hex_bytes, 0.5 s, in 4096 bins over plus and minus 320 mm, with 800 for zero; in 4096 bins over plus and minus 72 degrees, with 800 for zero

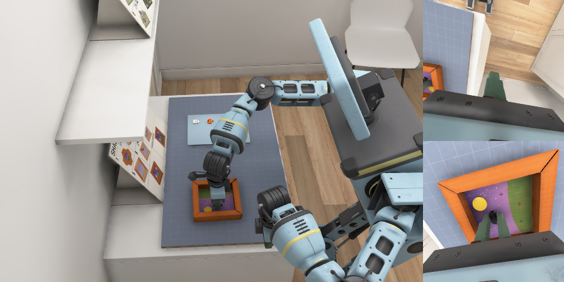R -11 1251 968, 0 100 0, -6 0 100, 16. L 143 1145 730, -1 100 0, 4 0 -100, 0. Base. Camera 1279, -2 70 72, 100 2 0

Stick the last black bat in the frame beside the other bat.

7E386B70D7FF80079DD3E800800800800800800FFF800800800
